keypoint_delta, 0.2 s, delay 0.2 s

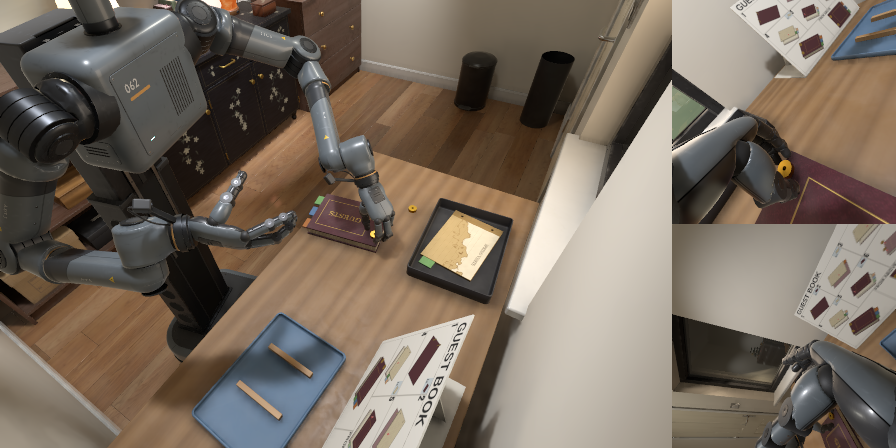R -149 449 482, 66 -21 73, 74 38 -56, 96, tips 17 -13 122, 29 106 123, 6 107 125, -18 107 121. L 62 762 670, -3 100 1, -55 -3 83, 32, tips 17 -23 124, 26 -71 125, 6 -71 125, -13 -40 66. Camera 812, -4 73 68, 100 5 0

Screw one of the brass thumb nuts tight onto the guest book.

R500500500 L504500501470499456525501529t500500500i500500500m500499500r500500500
